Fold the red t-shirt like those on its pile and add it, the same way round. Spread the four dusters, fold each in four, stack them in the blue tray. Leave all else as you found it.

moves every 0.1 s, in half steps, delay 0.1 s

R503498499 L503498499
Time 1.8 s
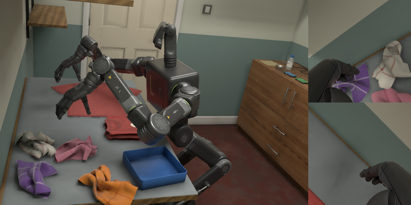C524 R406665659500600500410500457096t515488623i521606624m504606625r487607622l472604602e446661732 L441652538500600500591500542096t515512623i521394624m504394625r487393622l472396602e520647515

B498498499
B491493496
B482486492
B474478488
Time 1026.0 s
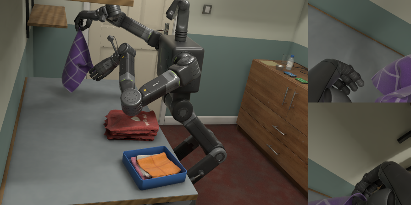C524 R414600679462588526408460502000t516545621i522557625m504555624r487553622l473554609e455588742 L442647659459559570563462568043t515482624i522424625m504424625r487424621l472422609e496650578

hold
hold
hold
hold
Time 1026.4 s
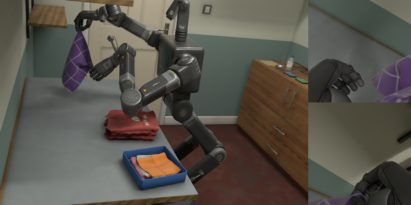C524 R414600679462588527408460502000t516545621i522557625m504555624r487553622l473554609e455588742 L442647659459558570563462568043t515482624i522424625m504424625r487424621l472422609e496650578

hold
L501500505
L500500512
L498502515
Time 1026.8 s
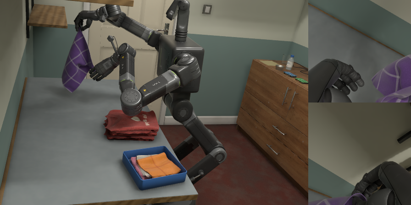C524 R414600679462588527408460502000t516545621i522557625m504555624r487553622l473554609e455589742 L442647660459558570563462568043t515482624i522424625m504424625r487424621l472422609e495651579

L497502517
L496502519
L495502520
L493502519
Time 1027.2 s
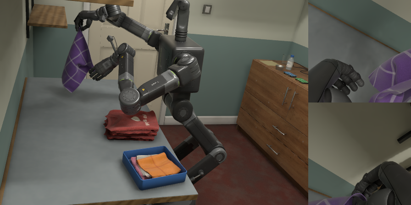C524 R414600679462588527408460502000t516545621i522557625m504555624r487553622l473554609e455588742 L441648663459558570563462568043t515482624i522424625m504424625r487424621l472422609e494651582

L493502519
L493502517
L492502514
L493502512
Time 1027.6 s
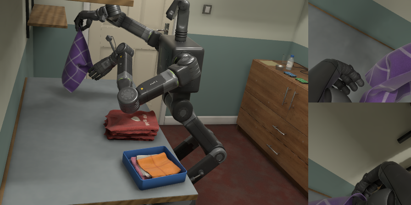C524 R414600679462588527408460502000t516545621i522557625m504555624r487553622l473554609e455588742 L439649667459558570563462568043t515482624i522424625m504424625r487424621l472422609e492651585

L494502510
hold
hold
hold
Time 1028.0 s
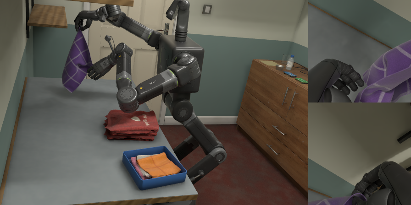C524 R414600679462588526408460502000t516545621i522557625m504555624r487553622l473554609e455588742 L438650668459558570563462568043t515482624i522424625m504424625r487424621l472422609e491652587

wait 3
L501498498
hold
hold
L503498499
hold
Lt500497500i499502500m500503500r500503500l500502500
Lt500492500i499508500m500508500r500508500l500507500
L503498499t500488500i500511500m500512500r500512500l500511500
Lt500489500i500511500m500512500r500512500l500511500e500494496
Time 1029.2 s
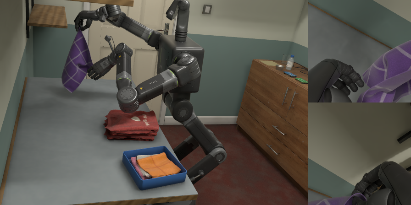C524 R414600679462588526408460502000t516545621i522557625m504555624r487553622l473554609e455588742 L438650668459558570563462568037t515479624i521427625m504427625r487427621l472424609e492652586

Lt500499500i500501500m500501500r500505500l500506500
Lt501493498i500504499m500502499r500504500l500505500
Lt500498500i500504500m500503500
Li500504500
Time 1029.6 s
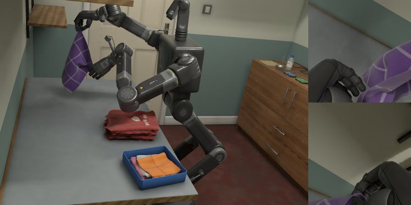C524 R414600679462588526408460502000t516545621i522557625m504555624r487553622l473554609e455588742 L438650668459558570563462568018t515469624i521436625m504436625r487438622l472436609e492651586

Lt499499501i500503500
Lt500494498i500503499m500502499
Lt500499500i500501500m500502500r500502500l500503500
Lt500497500i500503500m500505500r500505500l500506500
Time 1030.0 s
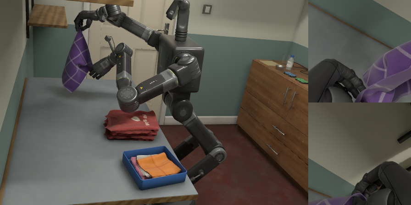C524 R414600679462588527408460502000t516545621i522557625m504555624r487553622l473554609e455588742 L438650668459558570563462568010t515465623i521441625m504440625r487439622l472437609e492651586

Li500502501
Lt500497501i500503501m500505500r500505500l501506500
Lt500497500i500504500m500505500r500505500l501506500
Lt500496500i500506500m500505500r500505500l500506500
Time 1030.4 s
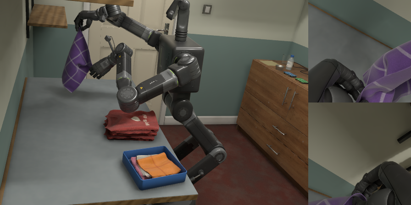C524 R414600679462588526408460502000t516545621i522557625m504555624r487553622l473554609e455588742 L438650668459558570563462568005t515464624i521442626m504445625r487444622l472443610e492651586

Lt500495500i500506500m500505500r500505500l500506500
Li500506500m500505500r500506500
Lt500494500i500507498m500505500
Lt500492499m500504499
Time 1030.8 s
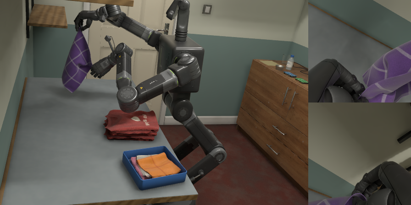C524 R414600679462588526408460502000t516545621i522557625m504555624r487553622l473554609e455588742 L438650668459558570563462568000t515461625i521447626m504450626r487450622l472450610e492651586

Lt501493497
Lt502485495i499509497m501505497
Lt502478491i498513495m501507496
Lt503475490i498514494m501508496
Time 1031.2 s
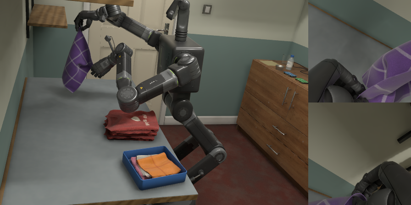C524 R414600679462588526408460502000t516545621i522557625m504555624r487553622l473554609e455588742 L438650668459558570563462568000t515461625i522449626m504451626r487453622l472451610e492651586

hold
hold
hold
hold
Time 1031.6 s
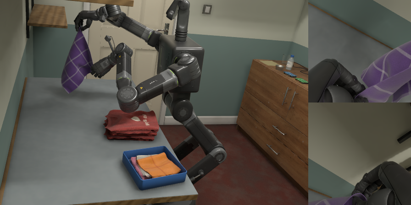C524 R414600679462588526408460502000t516545621i522557625m504555624r487553622l473554609e455588742 L438650668459558570563462568000t515460625i522449626m504451626r487453622l472451610e492651586

hold
hold
hold
hold
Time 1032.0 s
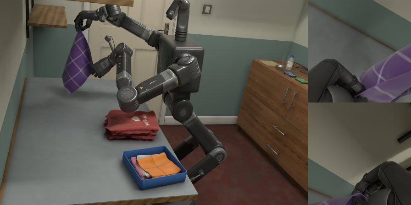C524 R414600679462588526408460502000t516545621i522557625m504555624r487553622l473554609e455588742 L438650668459558570563462568000t515460625i522449626m504451626r487453622l472451610e492651586

hold
hold
hold
hold
